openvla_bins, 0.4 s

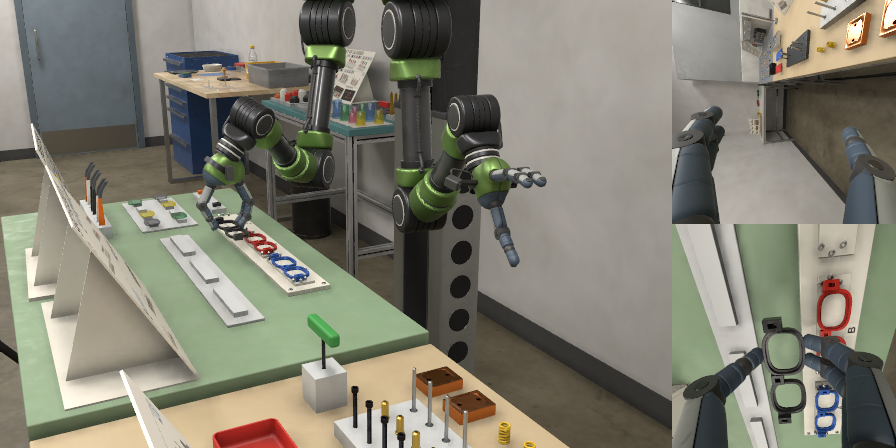R -239 -5 1615, 2 96 29, 90 -14 41, 40, tips 0 -30 145, 12 28 146, -12 28 146. L 293 -6 1155, 25 57 -79, -6 82 57, 126, tips 0 75 145, 12 -74 147, -12 -74 147. Base. Camera 1429, -2 -95 -30

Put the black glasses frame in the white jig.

120 108 199 128 128 128 52 128 128 128 128 128 128 128 128 128 128 128 128 128 128 128 255 128 128 128 128 128 128 128 128 128 128 128 128
